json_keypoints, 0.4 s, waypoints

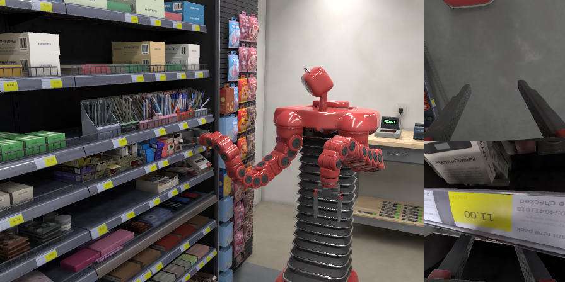R 354 -679 191, -38 -91 -19, 92 -39 0, 55. L 655 168 9, 0 0 -100, 0 100 0, 80. Camera 2225 481 633, -86 -47 -20, -48 88 0
{"right": {"points": [399.1, -570.0, 214.3, 319.1, -664.1, 190.8, 388.5, -693.1, 191.1]}, "left": {"points": [655.2, 168.2, 129.0, 654.9, 218.3, 9.0, 654.9, 118.3, 9.0]}}

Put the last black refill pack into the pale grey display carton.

{"right": {"points": [445.4, -413.9, 256.8, 376.4, -507.4, 208.7, 448.2, -530.0, 208.5]}, "left": {"points": [655.3, 168.7, 128.9, 655.0, 218.6, 8.8, 655.0, 118.6, 8.9]}}
